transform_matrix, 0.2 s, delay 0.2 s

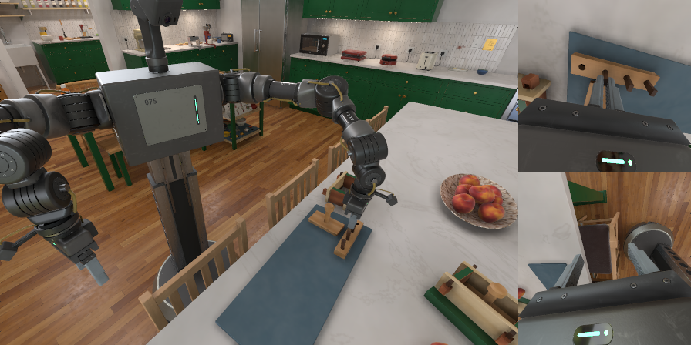R 453 -329 173, 15 6 -99, -90 -40 -16, 80. L 628 382 64, 0 0 -100, 34 -94 0, 7. Base. Camera 936 -208 667, -68 47 -56, 56 83 1
right matrix: 0.406 -0.902 0.146 0.453 -0.914 -0.401 0.064 -0.329 0.001 -0.160 -0.987 0.173; gripper: 0.080
left matrix: 0.940 0.340 0.004 0.628 0.340 -0.940 -0.004 0.382 0.002 0.005 -1.000 0.064; gripper: 0.007
base: 0.000 0.000 0.000

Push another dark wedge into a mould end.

left matrix: 0.941 0.340 0.008 0.623 0.340 -0.941 -0.010 0.383 0.004 0.013 -1.000 0.093; gripper: 0.000
